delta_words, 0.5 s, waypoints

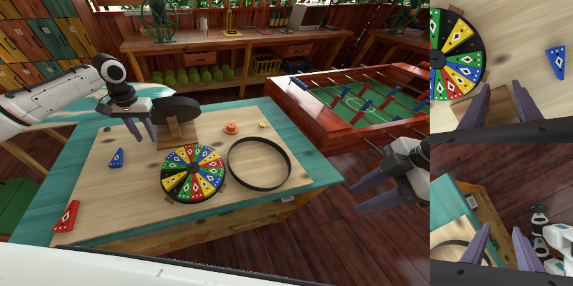R 378 376 138, 0 100 0, -38 0 -93, 45. L -268 409 385, 0 100 0, -100 0 -1, 45. Base. Head 7 49. Camera 558, 0 75 66, 100 0 0

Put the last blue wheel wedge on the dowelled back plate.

R right 0 L left 158 down 15 near 7 ccw 8 B500500500
